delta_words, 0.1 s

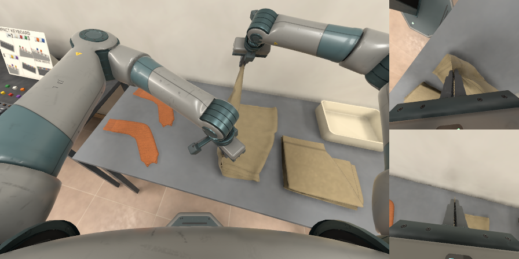R 224 405 666, 8 81 58, 99 0 -15, 3. L 117 512 254, 25 96 15, -60 3 80, 4. Base. Head 0 54. Camera 1479, 0 82 58, 100 0 0

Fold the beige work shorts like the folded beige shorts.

R left 35 down 5 away 9 tipaway 0 open 2 L left 20 down 6 away 5 tipnear 1 ccw 4 tipleft 1 open 2 B500500500 E500499
